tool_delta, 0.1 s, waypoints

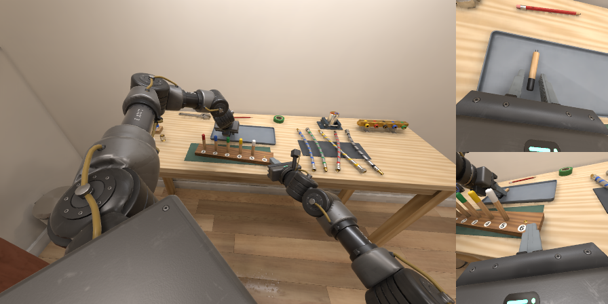R 187 505 537, -20 33 92, 98 0 21, 0. L 8 518 769, 13 77 63, 98 0 -20, 31. Camera 538, 0 65 76, 100 0 0

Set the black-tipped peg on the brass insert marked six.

R493501502500499500500 L500500501501500499493
